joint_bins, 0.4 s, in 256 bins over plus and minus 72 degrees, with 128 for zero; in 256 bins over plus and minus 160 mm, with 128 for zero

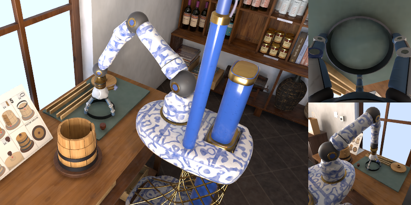R joints 18 55 19 104 -38 27 -92, 511 -24 27, 1 -1 -100, -49 87 -1, 142, tips 0 -84 144, 73 42 144, -73 42 144. Torso joints 591. Base. Camera -247 978 1049, 32 -73 -61, -88 -47 10

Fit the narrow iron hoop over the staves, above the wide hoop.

131 118 134 133 132 135 127 248 128 128 128 128 128 128 128 128 128 128 128 128 128
